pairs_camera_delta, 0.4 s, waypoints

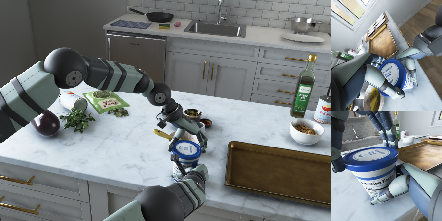R 68 195 998, -44 14 88, 86 -20 47, 75, tips 12 -7 104, 17 83 106, 3 78 105, -10 76 102. L 67 120 958, -6 91 40, -99 -2 -11, 81, tips 13 14 101, 18 -90 104, 3 -91 105, -10 -90 102. Camera 673, 4 -88 -47

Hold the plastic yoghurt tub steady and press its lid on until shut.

R: position x=+0 y=+0 z=+0 grip=-15 thumb thumb_x=+0 thumb_y=+4 thumb_z=+1 index index_x=+0 index_y=-1 index_z=+0 middle middle_x=+0 middle_y=-3 middle_z=+0 ring ring_x=+0 ring_y=+0 ring_z=+0 | L: position x=-1 y=+5 z=+3 rotation rx=+0.5 ry=+1.9 rz=-3.5 grip=-3 thumb thumb_x=+0 thumb_y=-3 thumb_z=+1 index index_x=-1 index_y=+5 index_z=+2 middle middle_x=+0 middle_y=+2 middle_z=+0 ring ring_x=+0 ring_y=+2 ring_z=+0
